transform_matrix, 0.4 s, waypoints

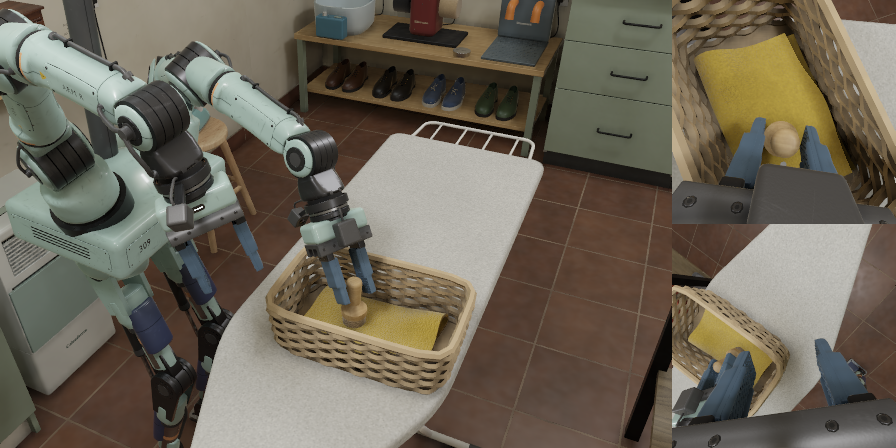R 481 -360 1095, 31 6 -95, -68 -68 -26, 61. L 582 -187 959, 46 -28 -85, -52 -86 0, 38. Camera 900 -891 1632, -36 73 -58, 90 43 -2
right matrix: 0.664 -0.682 0.307 0.481 -0.728 -0.683 0.056 -0.360 0.172 -0.261 -0.950 1.095; gripper: 0.061
left matrix: 0.726 -0.516 0.455 0.582 -0.435 -0.857 -0.276 -0.187 0.533 0.002 -0.846 0.959; gripper: 0.038

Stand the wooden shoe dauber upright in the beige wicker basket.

right matrix: 0.667 -0.679 0.307 0.481 -0.724 -0.688 0.051 -0.360 0.176 -0.256 -0.950 1.095
left matrix: 0.726 -0.516 0.455 0.577 -0.436 -0.857 -0.276 -0.183 0.532 0.002 -0.847 0.972; gripper: 0.050
